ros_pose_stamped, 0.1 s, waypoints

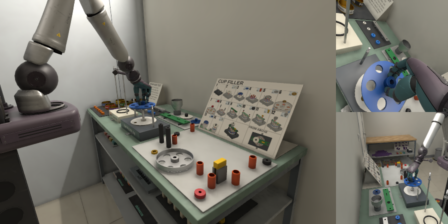R 517 86 163, -1 1 -100, 95 30 0, 25, tips 15 27 124, 24 66 125, 6 67 125, -10 43 56, -22 42 51. Base. Camera -37 -737 382, 64 71 -28, 73 -68 -5
pose: {position: {x: 0.5170, y: 0.0856, z: 0.1631}, orientation: {x: -0.592, y: -0.806, z: -0.001, w: 0.005}}
gripper: {position: 0.0248}
thumb: {thumb_x: 0.0152, thumb_y: 0.0269, thumb_z: 0.1242}
index: {index_x: 0.0240, index_y: 0.0663, index_z: 0.1251}
middle: {middle_x: 0.0059, middle_y: 0.0672, middle_z: 0.1252}
ring: {ring_x: -0.0100, ring_y: 0.0428, ring_z: 0.0560}
little: {little_x: -0.0219, little_y: 0.0418, little_z: 0.0510}
base: {forward: 0.0000, left: 0.0000, turn_left: 0.000}

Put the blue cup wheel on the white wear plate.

pose: {position: {x: 0.5164, y: 0.0859, z: 0.1475}, orientation: {x: -0.592, y: -0.806, z: -0.001, w: 0.004}}
gripper: {position: 0.0107}
thumb: {thumb_x: 0.0161, thumb_y: 0.0420, thumb_z: 0.1204}
index: {index_x: 0.0232, index_y: 0.0594, index_z: 0.1234}
middle: {middle_x: 0.0056, middle_y: 0.0593, middle_z: 0.1223}
ring: {ring_x: -0.0101, ring_y: 0.0430, ring_z: 0.0559}
little: {little_x: -0.0212, little_y: 0.0410, little_z: 0.0516}
base: {forward: -0.0002, left: -0.0002, turn_left: 0.000}
